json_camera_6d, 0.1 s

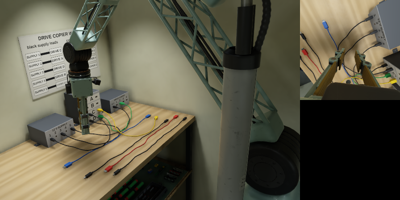R -295 121 1135, -1 93 36, -38 -34 86, 40. Base. Camera 613, -5 -93 -37
{"arm": {"position": [-0.295, 0.121, 1.135], "rotation": [-0.925, 0.128, -0.357, -0.380, -0.340, 0.861], "gripper": 0.040}, "base": [0.000, 0.000, 0.000]}

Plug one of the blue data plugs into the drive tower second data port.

{"arm": {"position": [-0.311, 0.149, 1.081], "rotation": [-0.827, 0.182, -0.532, -0.563, -0.278, 0.779], "gripper": 0.040}, "base": [0.000, 0.000, 0.000]}
